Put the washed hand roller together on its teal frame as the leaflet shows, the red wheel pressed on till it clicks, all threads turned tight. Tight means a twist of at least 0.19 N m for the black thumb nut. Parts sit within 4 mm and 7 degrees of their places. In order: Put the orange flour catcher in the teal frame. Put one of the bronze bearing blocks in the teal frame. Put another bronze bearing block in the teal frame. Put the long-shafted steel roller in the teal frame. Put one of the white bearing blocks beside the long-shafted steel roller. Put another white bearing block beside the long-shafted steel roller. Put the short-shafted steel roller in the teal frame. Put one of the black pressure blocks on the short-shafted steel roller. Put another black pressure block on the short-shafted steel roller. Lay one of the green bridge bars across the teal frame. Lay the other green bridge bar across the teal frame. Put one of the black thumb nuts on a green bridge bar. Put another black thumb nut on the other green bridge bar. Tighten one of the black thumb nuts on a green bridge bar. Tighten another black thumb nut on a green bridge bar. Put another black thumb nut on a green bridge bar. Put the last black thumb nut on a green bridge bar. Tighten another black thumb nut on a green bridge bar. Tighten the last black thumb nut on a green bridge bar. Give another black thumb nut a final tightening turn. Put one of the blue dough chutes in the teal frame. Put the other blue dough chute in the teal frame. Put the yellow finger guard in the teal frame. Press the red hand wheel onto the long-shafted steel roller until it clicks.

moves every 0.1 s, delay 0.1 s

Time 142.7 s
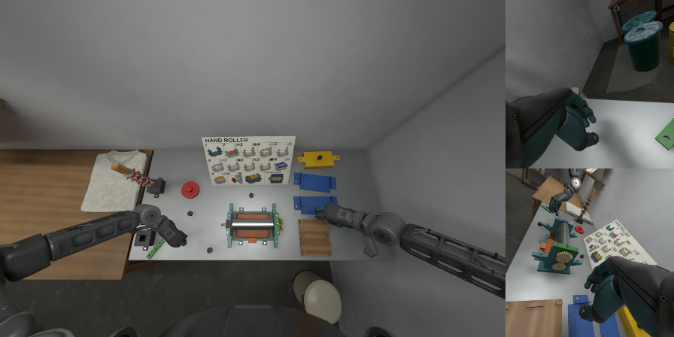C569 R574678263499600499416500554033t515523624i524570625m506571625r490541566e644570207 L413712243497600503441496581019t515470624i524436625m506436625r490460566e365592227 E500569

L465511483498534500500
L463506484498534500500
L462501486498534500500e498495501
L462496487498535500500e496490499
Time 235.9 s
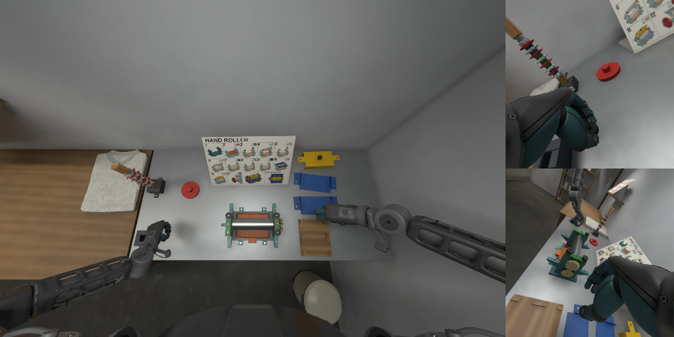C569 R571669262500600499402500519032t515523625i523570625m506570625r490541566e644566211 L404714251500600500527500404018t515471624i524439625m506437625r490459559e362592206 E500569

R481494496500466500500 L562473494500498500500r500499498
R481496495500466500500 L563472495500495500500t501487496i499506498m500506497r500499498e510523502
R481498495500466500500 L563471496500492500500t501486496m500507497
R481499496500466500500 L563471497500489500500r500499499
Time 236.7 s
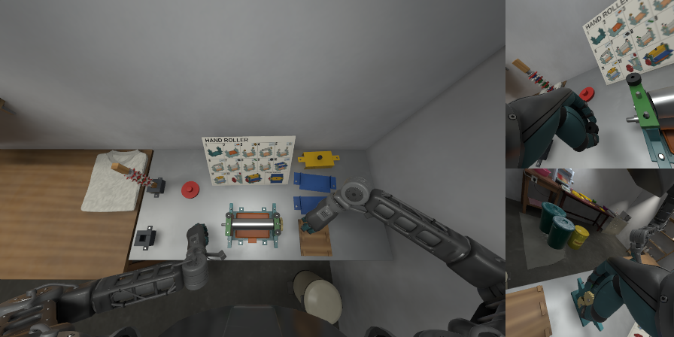C569 R556667259499600498426498432032t515523625i523570625m506570625r490541566e636599218 L453692248500600500546500411017t515471624i524439625m506438625r490457556e377617205 E500569

R480501494500466500500 L553473504e548539507
R481501494500466500500 L543479505e541529508
R480501494500466500500 L525492504e525516506
R480501494500466500500e473513533 L510505502
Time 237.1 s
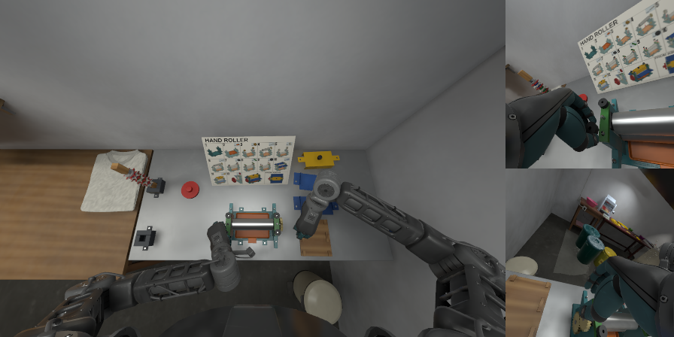C569 R547668256500600499474499403032t515523625i523570625m506570625r490541566e622614233 L475681250500600500550500413017t515471624i524439625m506438625r490457556e398635209 E500569

R479502494500466500500e476501540 L500509500
R481503495500466499500e476493545
R481503495500467499500e474489545
R481503494500467500500e472486544
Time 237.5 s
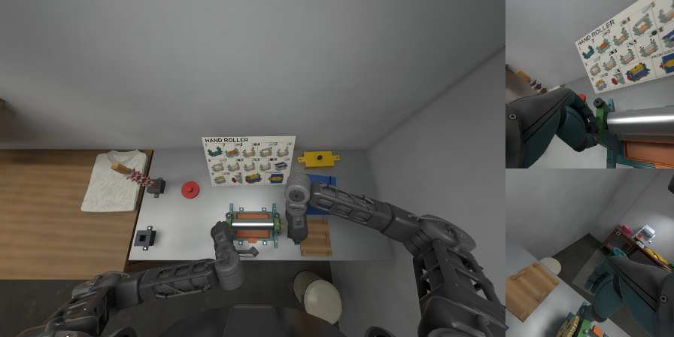C569 R540669254501600499517499402032t515523625i523570625m506570625r490541566e614614245 L475684250499600500550500413017t515471624i524439625m506438625r490457556e398635209 E500569

R482504494500466500500e469483543
R482505494499466500500e465481542
R483507495499466500500e461478540
R484510495500466500500e459476537
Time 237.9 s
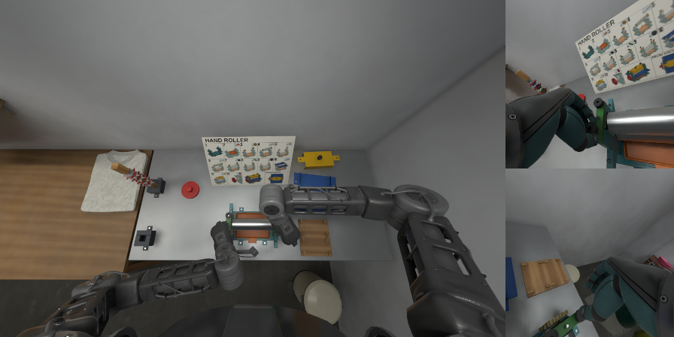C569 R531671252501600499567498425032t515523625i523570625m506570625r490541566e597605268 L475684250499600500550500413017t515471624i524439625m506438625r490457556e398635209 E500569

R488514496500469500500e461478530
R492518497500474500500e466485520
R496520499500483500500e478496509 L500500500
R499518499500492500500e489503502
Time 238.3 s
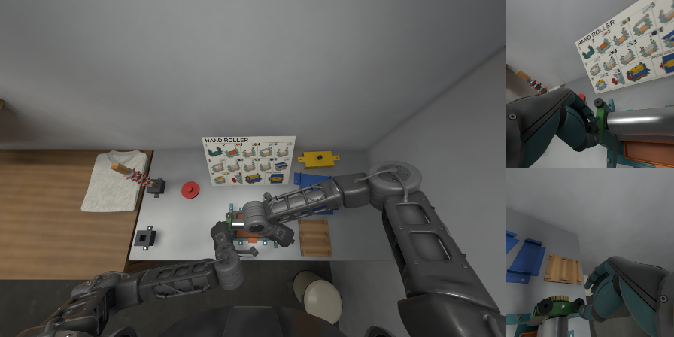C569 R528677251502600500589499454032t515523625i523570625m506570625r490541566e585599276 L475684250499600500550500413017t515471624i524439625m506438625r490457556e398635209 E500569

R500511499
R500504499 Lt500487496
R499500500500500501500
hold
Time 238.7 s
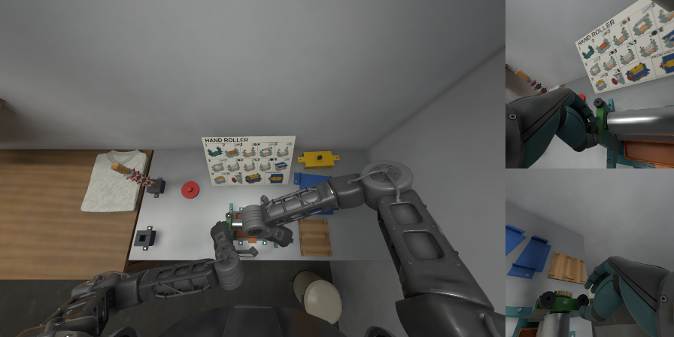C569 R528681251502600500590498457032t515523625i523570625m506570625r490541566e582600277 L475684250500600500550500413017t515471624i524439625m506438625r490457556e398635209 E500569

hold
R500500500
hold
R500505500 L500503500
R501511500 L500506501
R500512500 L500508500
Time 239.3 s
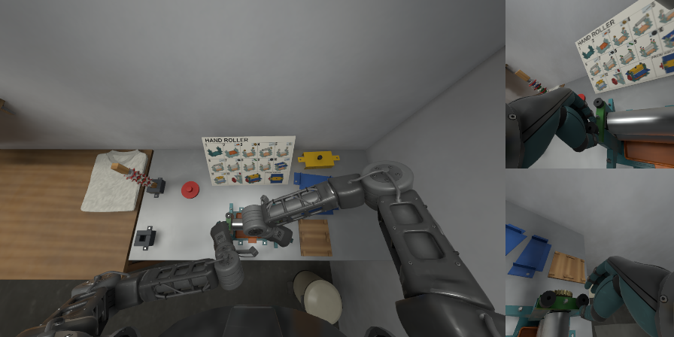C569 R528682251501600500590499457032t515523625i523570625m506570625r490541566e582600276 L475684250500600500550500413017t515471624i524439625m506438625r490457556e398635209 E500569

R500510500 L500507500501500499500
R500506500 L500505500
L500503500500500500500
hold
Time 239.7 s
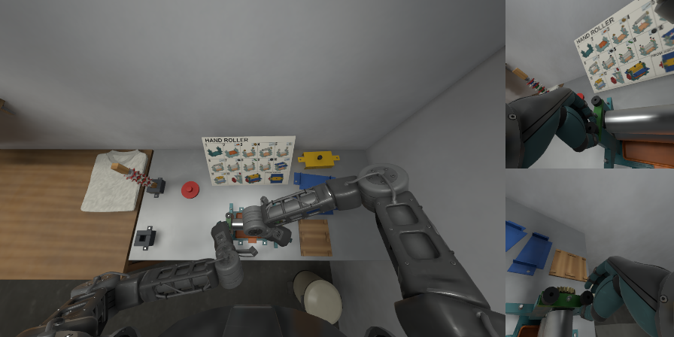C569 R528686251501600500590499457032t515523625i523570625m506570625r490541566e581602276 L475687250500600501550500413017t515471624i524439625m506438625r490457556e398635208 E500569

hold
R500501500t500504500i500496500m500496500 L500500500
Rt500506500i500495500m500495500 L500500500499500501500t502480494i499509497m500510496
R501502500i500495500m500495500 Lt502476492i498511496m499512495
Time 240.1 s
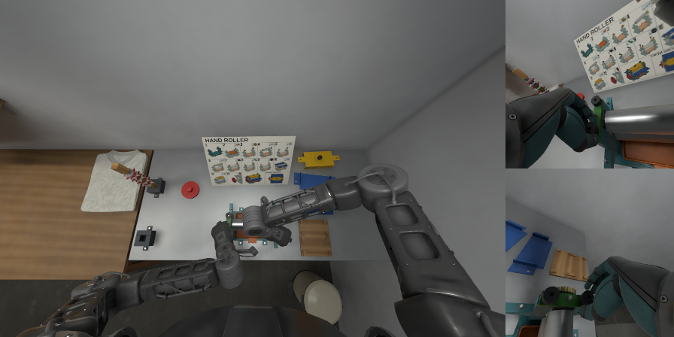C569 R528686251501600500590499457028t515525625i523568626m506568625r490541566e581602276 L475687250500600500550500413017t514471624i524439625m506438625r490457556e398635208 E500569

Rt500505500i500494500m500495500 Lt502475491
Rt500500499i500495500m500495500 Li498511496m499513495
R500500499500502500500i500494500m500495500 L499500500500502500500
R500500499500512500500t500503499i500499499m500499499 L499500501500512500500
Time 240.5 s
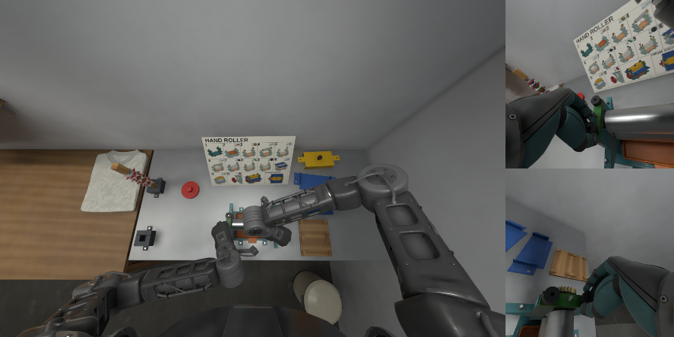C569 R528686251501600500590499456020t515526624i524561626m506562626r490541566e581602276 L475687250499600500549500413016t515470624i524439625m505438625r490457556e398635209 E500569

R499500500500525500500t501514497i499496498m500496498r500500498 L500500501500525500500
R499500500500540500500t502524494i499492497m500492496r500500497 L500500501500540500500e462471518
R500500500499550500500t503527491i498488496m500488495r500500497 L500501500500551499500
R500500500499554500500m499488494r500500497 L500501500500556499500
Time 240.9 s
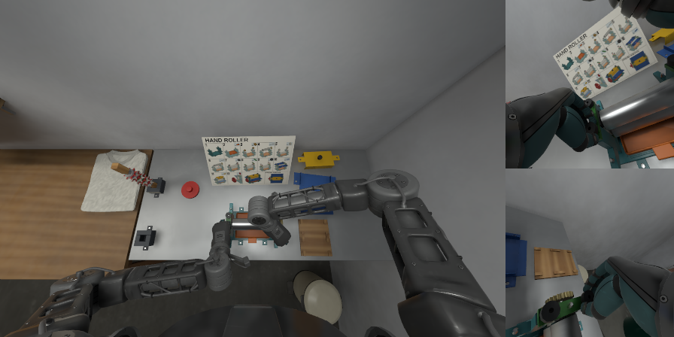C569 R528687251501600500564499423017t515530624i524561625m506563625r490541564e587604273 L475687250499600500509500400016t515471624i524440625m505439625r490457556e390629212 E500569

R501500499500555500500t503526491i498488496m499487494r500500497e542502476 L500500500500557500500
R500500499500556500500r500500497 L500500500500557500500
R500500499500555500500t504526491r500500497 L500501500500556499500e478458528
R500500499500549501500 L499501500499551499500
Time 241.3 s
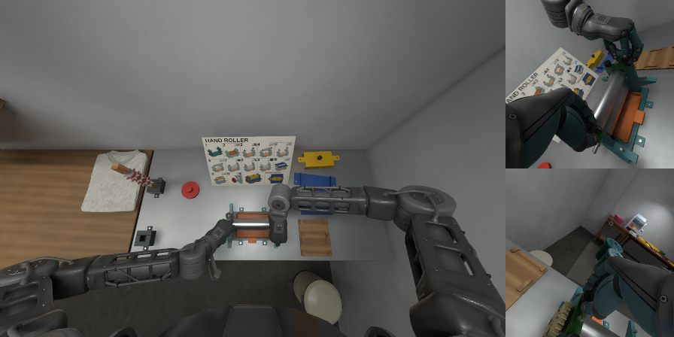C569 R528687250501600499489499401016t514530624i524560625m506562625r490541560e604605263 L475687250499600500434499424016t515471624i524440625m505439625r490457556e374611221 E500569

R500500499500543501500r500501497 L499500500499545499500
R500500498500539500500e528494474 L500501500500541499500
R500500499500537500500 L500501500500538499500
R500500499500535501500r500501499 L501500500500536500500
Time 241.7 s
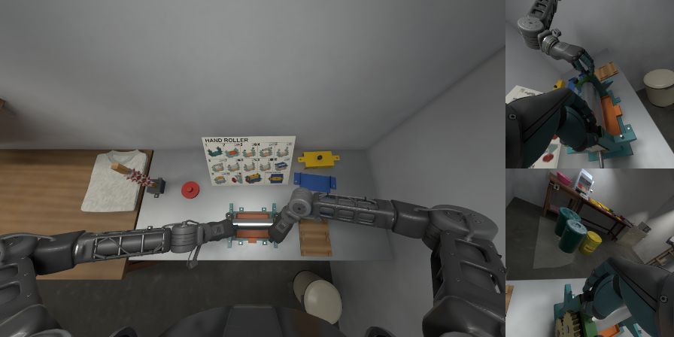C569 R527687250501600498433499426016t514530624i525560625m506562625r490542557e618604251 L475687250501600500402501478016t515470624i524440625m505439625r490457556e371599234 E500569

R500500498500534501500 L501500499499535500500
R499500498500532500500 L501500500499534500500e532462562
R499500499500530500500 L500501501500531500500e533467552
R499500499500529500500t506526490r500501499 L499501501500529501500e524485530
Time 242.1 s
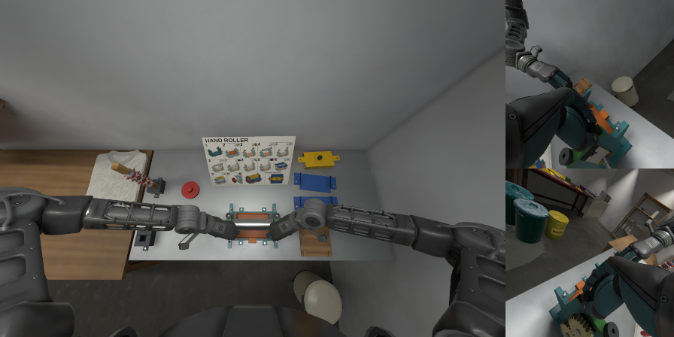C569 R527687250500600498406500466016t514530624i524560625m506562625r490542556e627602240 L475687250501600499404501526016t515471624i524440625m505439625r490457556e379586256 E500569

R499500498500529500500 L499501501500530501500e514504512
R499500498501533500500 L500500501500535500500t499476491e510516504
R499500498501537500500 L500500500500539500500
R499500498500540500500 L500500500500541500500
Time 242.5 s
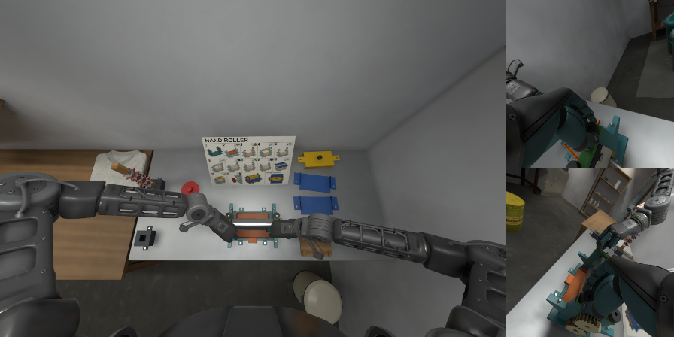C569 R527687250500600499401500511016t515530624i524560625m506562625r490543556e631602231 L474687250501600500425501566016t515470624i524439625m505438625r490457556e386585264 E500569

R498500499500542500500 L500500501499543500500
R498500499500544500500i497488495 L500501500499546500500e539503525
R498500499501549500500 L500501500500550501500
R498500500501554500500e476536457 L500500500501554501500e551499526
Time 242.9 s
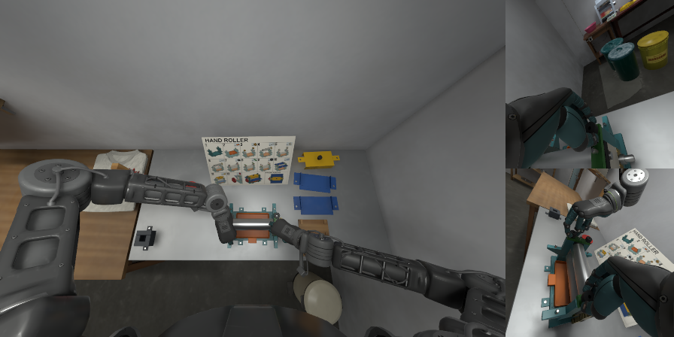C569 R527687250500600498425501566016t515530624i524560625m506562625r490543556e630610215 L474687250501600499479502598016t515470624i524439625m505438625r490457556e398587272 E500569

R498500500501556500500 L500500500500557500500
R498499500501556500500 L500500500500557500500e554496519
R499499500501557500500 L500500500500557501500e551498514
R499500501500556499500 L500501500501556501500e536512504
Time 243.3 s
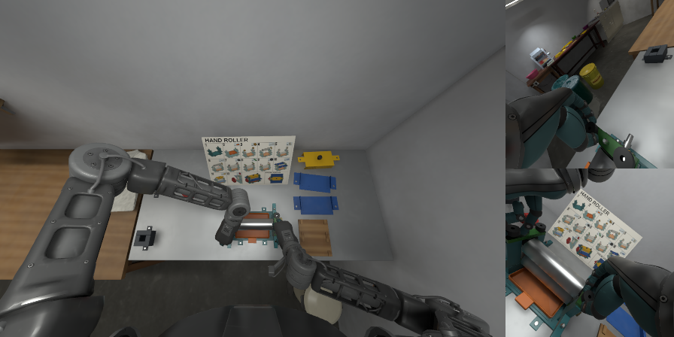C569 R527687250499600500494500600016t515530624i524561625m506562625r490543556e618625198 L474687251500600499555501584016t515470624i524440625m505438625r490457556e418586281 E500569

R499499500500539499500 L500500500500539501500e516518497
R498499500500517499500 L499500500500517500500
hold
hold
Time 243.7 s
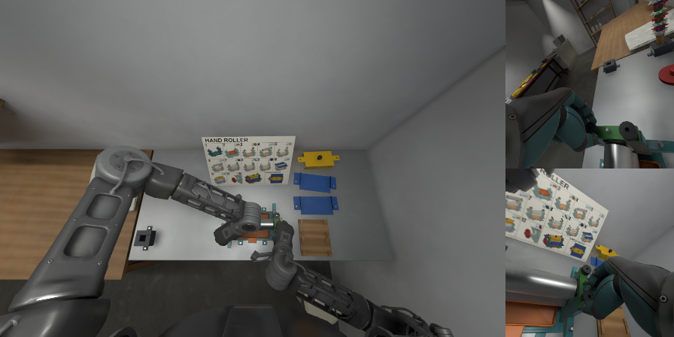C569 R527687250499600500538500592016t516530624i524561625m506562625r490543556e600635188 L474687251500600499586501551016t514470624i524440625m505438625r490457556e427591281 E500569

hold
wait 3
R499499500500505500500t502515496i499492498m500492497 L499500499500505500500t500485496i499506498m500508497e500506498
Rt500503500i500499500m500499500 L500500499t500497500i500501500m500501500e496510496
R498497500500483500500t500498500i500502500m500502500 L500498499500483500500t500502500i500498500m500498500e481512492
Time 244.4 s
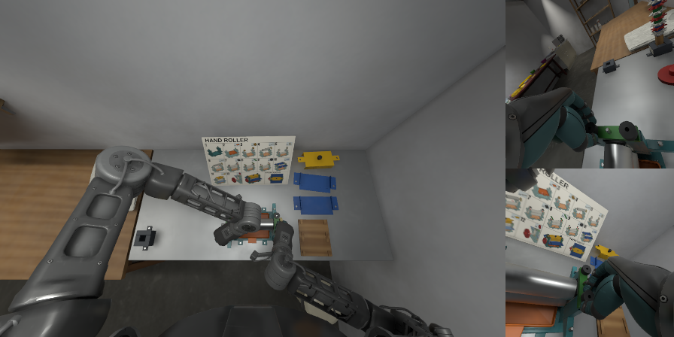C569 R527687250500600500540500592017t516530624i524561625m506562625r490543556e599635187 L474687251500600499587501549016t514471624i524440625m505438625r490457556e427591281 E500569

R498496500500457500500t501497500i500504500m500504500 L500497499500457500500t500503500i500496500m500496500
R500496500500443500500t501496499i500504499m500503499e562462537 L500496500500443500500i500496500m500496500
R500496499500440500500i500503500e559455542 L500496500500441500500t500502500m500497500
R501497499500440500500i500502500r500499501e549453544 L500497501500441500500
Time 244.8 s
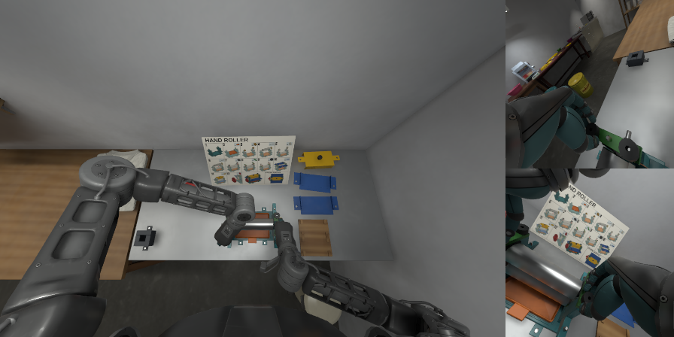C569 R526685250500600500494500600024t516527624i524565625m506566625r490543556e614627196 L474686250500600499555501584024t514474624i524436625m505435625r490457556e414595276 E500569

R501498498499441500500t499499500i500502500r500498505 L499499500500441500500t500500499i500498500m500499500r500501503
R501499499499446501500r500497506 L499500500500446500500t501499500i500498500r500501505e454498471
R501500500500452501500t499500500r500498506 L499500500500453500500i500498500m501499500r500501505
R501500501500456501500r500499505 L501500500500456499500r500501506
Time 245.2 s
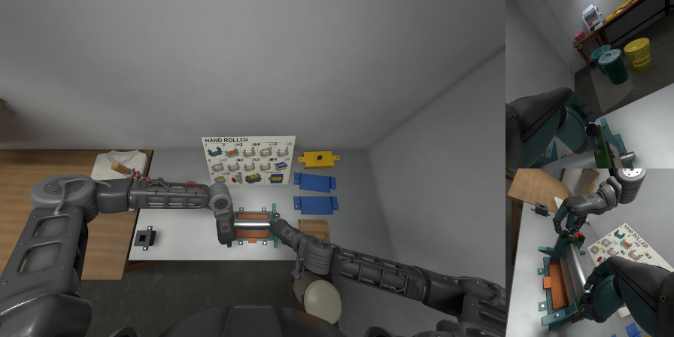C569 R527685250500600499422501563027t516525624i524567625m506567625r490541560e630610213 L474685250500600499475501597026t514475624i524434625m505433625r490458558e394596265 E500569

R501500501500457500500r500500504 L500500499500458499500i500499500r500501505
R500500501499458500500 L499500500500459500500r500501504e472495473
R501500501499458500500 L500500500500460500500
R501500501499459500500r500500501 L500500499500460499500r500500501e477501468
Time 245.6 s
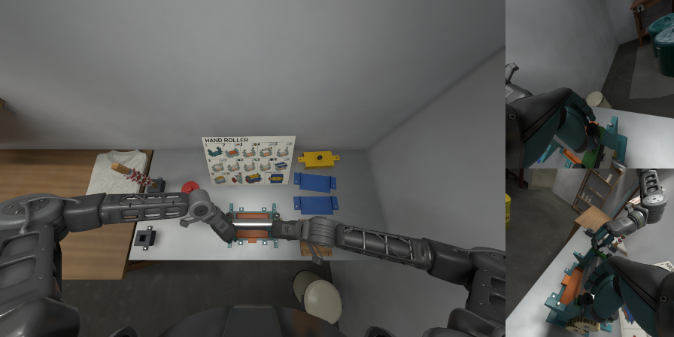C569 R527685250500600499400500506027t515525624i524567625m506567625r490540565e631602229 L474685251500600499423501564027t515474624i524433625m506432625r490460565e381595254 E500569

R500500500500459500500 L500500499500460499500e478506462
R499500499500460500500 L500500499500460500500
R500500500499460500500 L500500500500461500500
R501500500499461500500 L501500500500462500500
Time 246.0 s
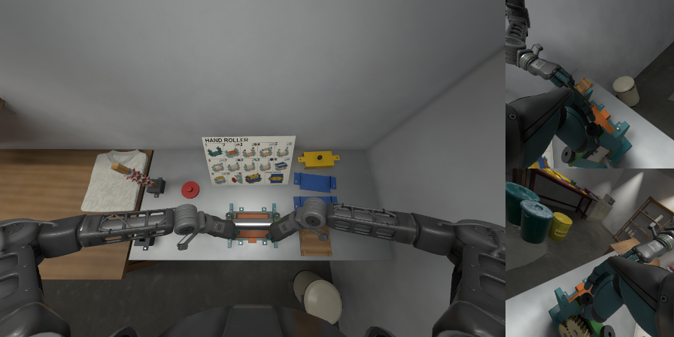C569 R527685250500600499413499450027t515525624i524567625m506567625r490540566e626601243 L474685250500600499401500512027t515474624i524432625m506432625r490460566e372596240 E500569

R500500500500460500500 L500500500500461500500
R500500500500459500500 L500500500501458500500
R500500501500457499500 L499501500501456500500
R500500501500452499500 L500501501501452500500
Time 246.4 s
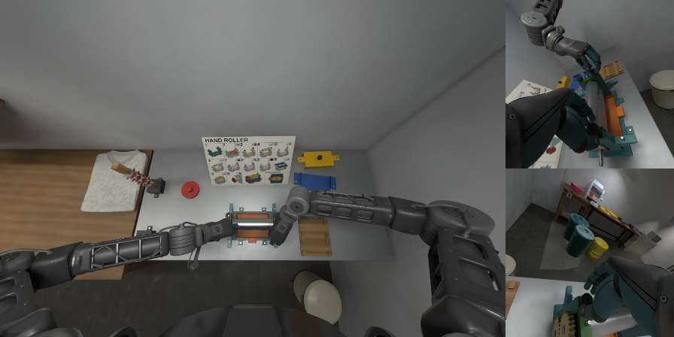C569 R528685250500600498455498411027t515525624i524567625m506567625r490540566e615604254 L474685250500600499410500457027t515474624i524432625m506432625r490460566e370603224 E500569

R500500501500446500500 L501500501501445501500e521538468
R500500501500442500500 L501500501500441501500
R500501501501441500500e454496529 L501499501501440500500
R500502500501440500500 L500501500501439501500
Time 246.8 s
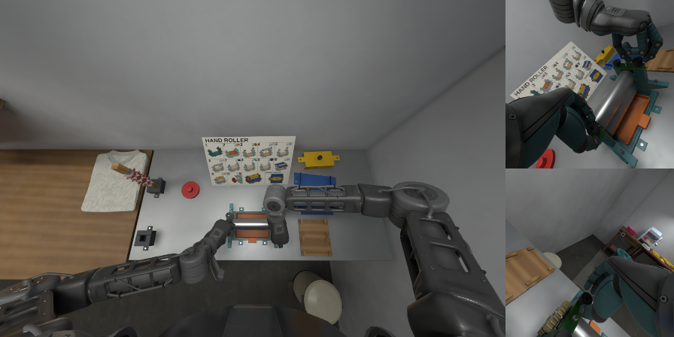C569 R528685250500600498529498404027t515525624i524567625m506567625r490540566e599605267 L474685250500600499464499407027t515474624i524432625m506432625r490460566e377618210 E500569

R500503500500441499500 L500503500500439501500e561547470
R500503500500456499500 L501504499499454501500
R499501501500479500500 L501502499500478501500
R500500501500495500500
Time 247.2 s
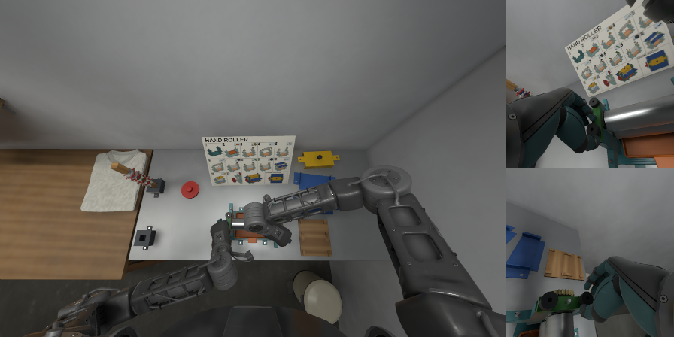C569 R528686251501600499588498453027t515525624i524567625m506567625r490540566e582602275 L474686250501600500541499409027t515474624i524432625m506432625r490460566e398635198 E500569

hold
hold
hold
hold
L501500500
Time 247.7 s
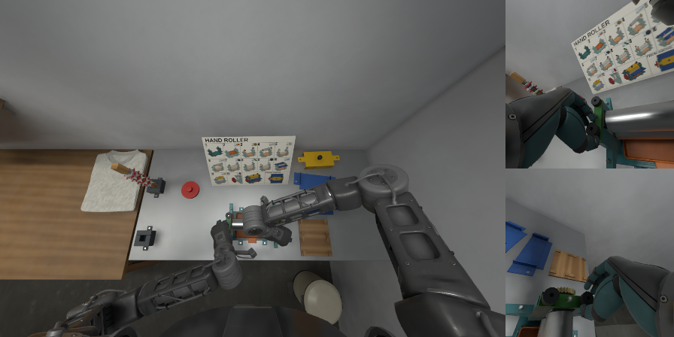C569 R528686251501600499590498457027t515525624i524567625m506567625r490540566e581602275 L475686250500600500545500411027t515474624i524432625m506432625r490460566e400636197 E500569

hold
hold
hold
R499502500t500503500i500497500m500496500 L500502501t500495500i500504500m500505500
R500503500 L500503501
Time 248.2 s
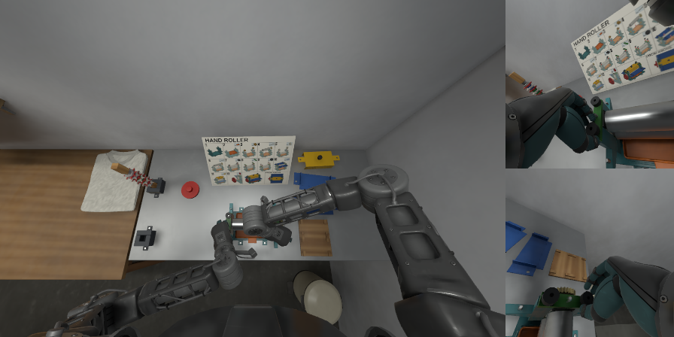C569 R528686251501600499590498457027t515525624i524567625m506567625r490540566e581602275 L475686250500600500545500411026t515474624i524432625m506432625r490460566e400636197 E500569

R500503500i500496500m500496500 L500502500t500495500i500504500m500505500
Rt499503500i500496500m500495500 L500501500t500501500i500504500m500505500
Rt499498500m500501500 Li500504501m500501500
R500500500500502500500i500496501m500501500 L500501500500502500500i500505500m500500499
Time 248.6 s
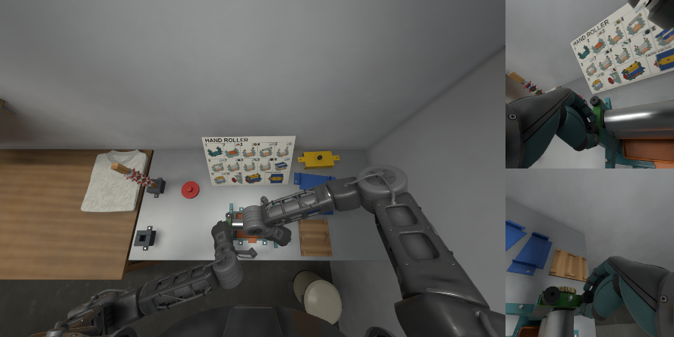C569 R528687251501600499590498457021t515528624i524563625m506563625r490540566e581603275 L475687250500600500545500411020t515472625i524437625m506437626r490460566e400636197 E500569

R500500499500513500500i500496500 L500501499500513500500i500506500
R500500499500527500500t500503499i499499499m500498499 L500501499500527500500t501493499i499504499m500504499
R499501499500543500500t501514497i498495497m500493497r500500498 L500501499500543500500t501484496i498508497m500509498r500500498e455470523
R499501499500555500500t502522494i498491497m500489496r500500497 L500501499499555500500t502475492i497512495m499512496r500500497
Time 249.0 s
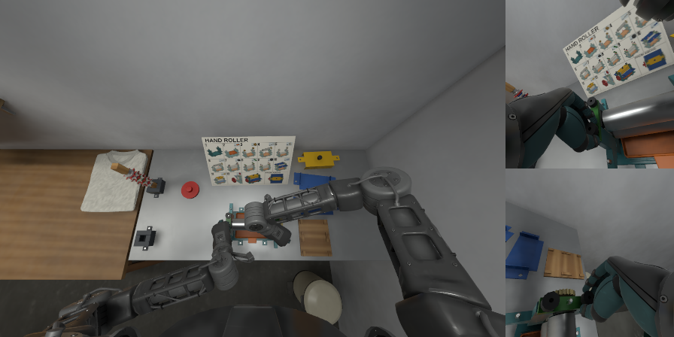C569 R528686251501600499581498441021t515526624i524560625m506564625r490540566e584604274 L475687251500600500528500404019t515473625i525440626m506437625r490460566e394633200 E500569

R499500499500560500500t502516496i499492498m500492497r500500497e544503477 L499500499499561500500t502473490i497513494m499513494
R500500499500560501500r500500497 L499500499499561500500i497514495r500500497
R500500499500556501500t502517495i498491497m499491497r500500497 L498500500500556499500r500500497
R500500499500552500500t501515496i498492497m499492497r500500497 L498500500500552499500i498514495
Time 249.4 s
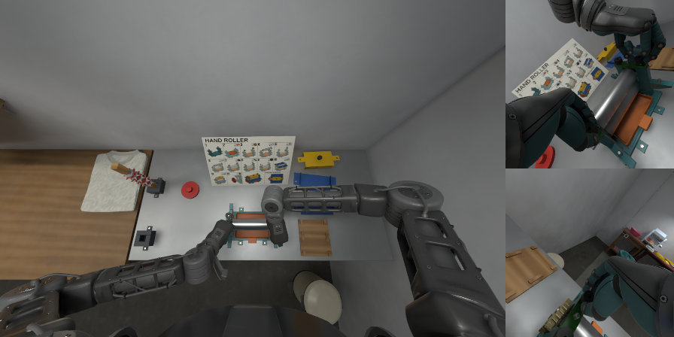C569 R528687250501600499511499401017t515529624i524560625m507562625r490540563e602606264 L475687250499600500448499414016t516471624i523440625m506439625r490460562e375615212 E500569

R499500499500547500500t502517495r500500497e535495472 L498500500500548499500r500500497
R499500499500543500500t503520493i498491496m500491496r500501497 L499500501500543500500
R499500499500540501500t502515495i498494497m500493497r500501497 L499500501499540500500e502476545
R499500499500539501500t502515496i498494498 L499500501499540500500t500475491m500513494r500499498
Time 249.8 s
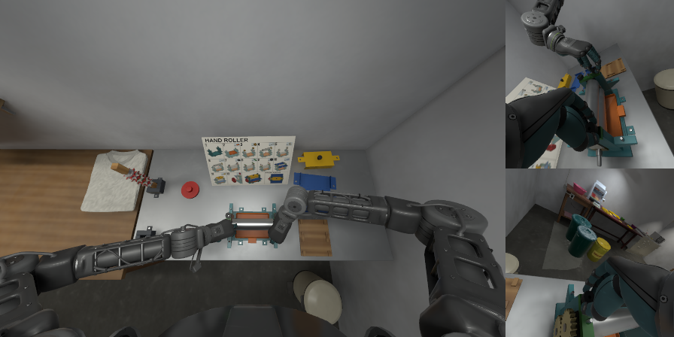C569 R528687250501600499444499417017t514529624i524560625m506562625r490541559e617604252 L475687250500600500406500467016t516470624i524440626m506439625r490460559e370603226 E500569

R499500499500539500500t503518495i498493498m500492497r500501498 L499500502500540500500
R499500499500539500500t503520493i498491497m500491496 L499500502500540500500
R499500499500539501500t503523492i498489496m500490495r500502499 L499500502500540501500r500499499
R499500499500540501500 L500500502500541501500
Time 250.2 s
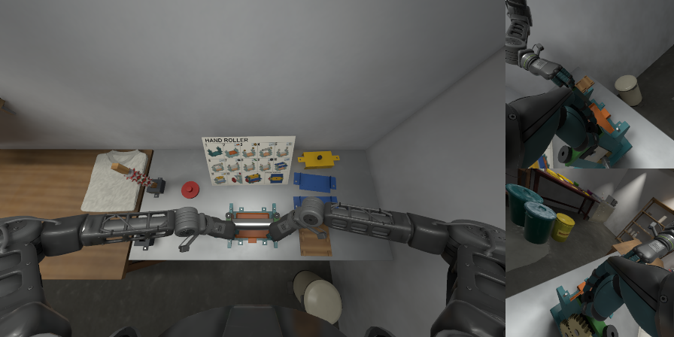C569 R527687250500600499408500460017t514529624i523560625m506562625r490542556e626602240 L474687250501600500403501522016t516470624i524441626m506439625r490459557e374595245 E500569

R499500499500540500500 L500500502500541500500
R499500500500540500500i498490496 L500500502499541500500
R499500500500541500500 L500500502500542501500
R499500500500541500500 L501500502500542501500
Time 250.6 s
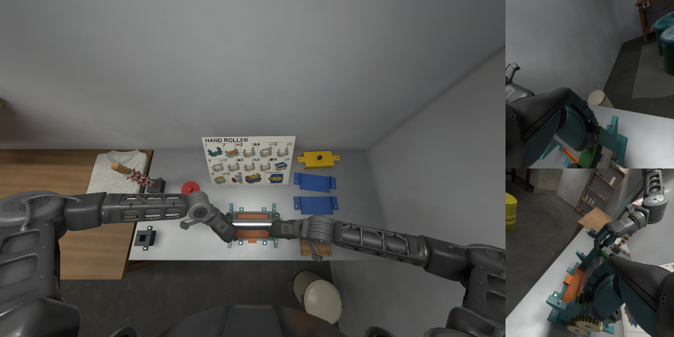C569 R527687250500600498401500517016t513530623i523560625m506562624r490543556e631604227 L474687250501600499431501572016t515470624i524441626m506439625r490458556e384594258 E500569

R499500500501544500500 L501500502500544500500
R499500500501550499500e485530457 L501500502500550500500e543501530
R499500501500556499500 L501500501501557500500
R499499501500560500500 L502500501501561501500
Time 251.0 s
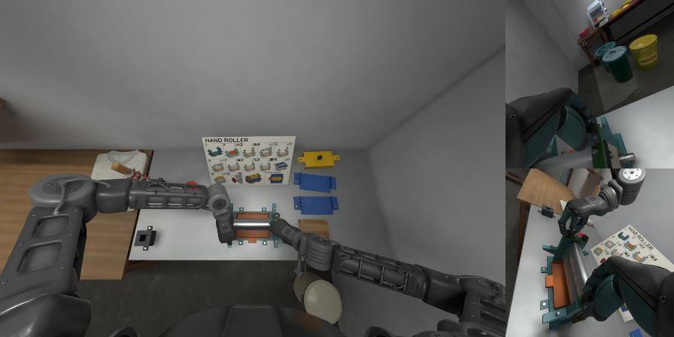C569 R527687250499600499438501579016t513530623i523560625m506563625r490543556e626617206 L474687250501600499498501600016t515470624i524441626m506438625r490458556e403595272 E500569

R500500501501562500500e449546455 L502500501500562501500e556496525
R500500501501563499500t506522493 L502500501500562501500
R500499501500555498500 L501500501500555501500
R500499500500533499500 L501499500500533500500
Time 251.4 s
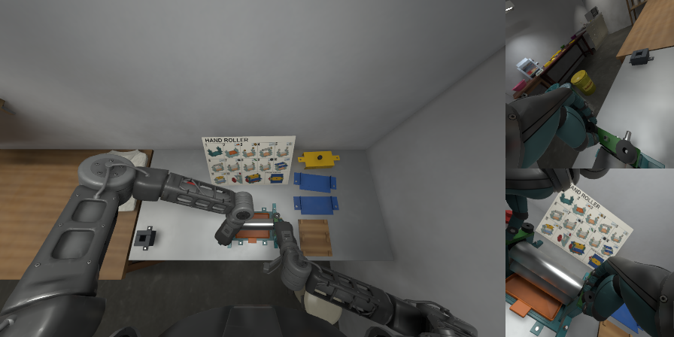C569 R527687251498600500510500600017t513530623i523560625m506563624r490543556e610630192 L474687251500600498568501574016t515471624i524441626m506439625r490458556e419594279 E500569

R500499500500512499500
Rt504521493m500489496 L502500500501502500500t500475491i498512495r499499499
Rt503514496i499492498m500492498 Lt499482495i498509497m499511496
Lt499479493i498510496m499512495
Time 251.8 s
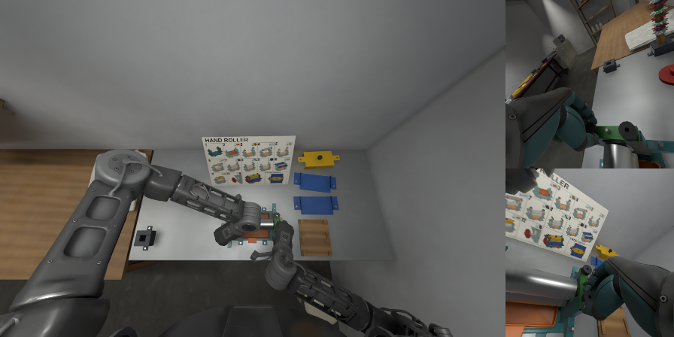C569 R527687251499600500538500592017t515530624i523561625m506563625r490543556e600635186 L474687251499600499586501551016t515471624i524441626m506438625r490457556e425593280 E500569

R499500500500501500500t502509497i499495498m500495498 L501500500500502500500t500486496i498507498m500508497
R500500500500506500500t500503499i499499499m500499499e494503501 L502500499500506500500t500496499i500502499m500502499
R500499500500502500500t500499500i500502500m500502500 L502499499500501500500t500501500i500499500m500499500e497506497
R499497500500478500500t500497500i500504500m500503500 L501498499500477500500t500503500i500497500m500497500e477513490
